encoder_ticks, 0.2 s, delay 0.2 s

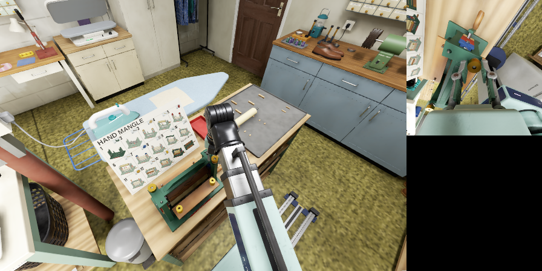R joints -65 107 42 42 0 -107 35, 267 471 214, 0 0 -100, 51 -86 0, 28. Torso joints 642. Base. Head 50 50. Camera 4 229 778, 41 49 -77, 77 -64 0
1305,3266,42,42,2046,828,2441,28,642,0,0,2048,2618,2618

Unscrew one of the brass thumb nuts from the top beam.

1305,3266,42,42,2045,831,1687,18,642,0,0,2048,2618,2617
